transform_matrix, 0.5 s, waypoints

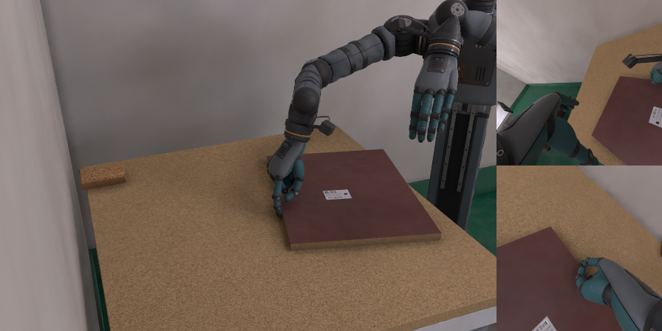R 560 -288 31, -21 27 -94, 76 -57 -33, 0, tips 33 78 95, 29 108 122, 6 41 64, -10 38 59, -22 37 55. L 512 -43 238, 0 0 -100, -100 0 0, 96, tips 15 12 123, 21 -106 124, 4 -106 125, -13 -107 122, -28 -104 102. Camera 1586 100 696, -79 -40 -47, -44 90 -2
right matrix: 0.620 0.758 -0.205 0.560 0.780 -0.565 0.270 -0.288 0.088 -0.327 -0.941 0.031; gripper: 0.000; thumb: 0.033 0.078 0.095; index: 0.029 0.108 0.122; middle: 0.006 0.041 0.064; ring: -0.010 0.038 0.059; little: -0.022 0.037 0.055
left matrix: 0.001 -1.000 -0.002 0.512 -1.000 -0.001 0.002 -0.043 -0.002 0.002 -1.000 0.238; gripper: 0.096; thumb: 0.015 0.012 0.123; index: 0.021 -0.106 0.124; middle: 0.004 -0.106 0.125; ring: -0.013 -0.107 0.122; little: -0.028 -0.104 0.102

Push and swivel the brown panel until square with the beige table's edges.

right matrix: 0.607 0.765 -0.215 0.563 0.790 -0.549 0.273 -0.292 0.091 -0.336 -0.938 0.041; index: 0.030 0.100 0.124; ring: -0.010 0.037 0.060
left matrix: 0.001 -1.000 -0.001 0.512 -1.000 -0.001 0.001 -0.042 -0.001 0.001 -1.000 0.238
